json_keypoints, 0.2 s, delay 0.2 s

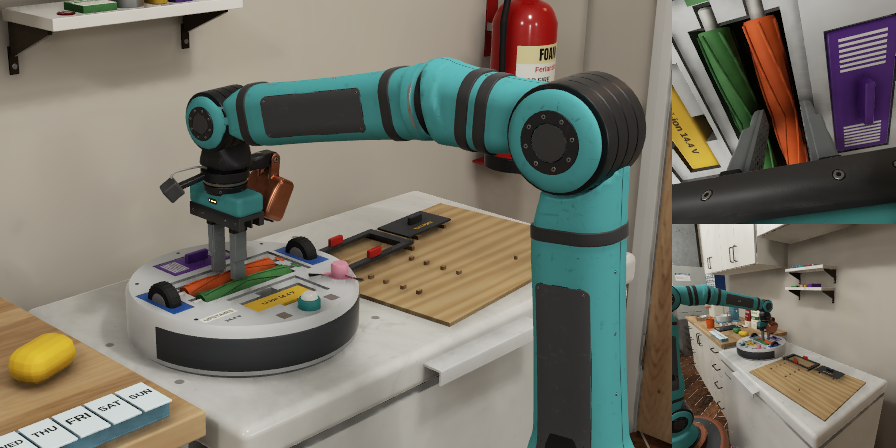R 647 28 87, 1 -1 -100, 100 -3 1, 33. Camera -509 1039 684, 64 -69 -33, -73 -68 1
{"arm": {"points": [646.6, 29.3, 207.1, 620.9, 29.0, 86.9, 673.5, 27.6, 87.2]}}

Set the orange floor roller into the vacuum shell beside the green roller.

{"arm": {"points": [648.1, 2.4, 240.8, 616.2, 2.0, 120.8, 680.3, 0.7, 120.9]}}
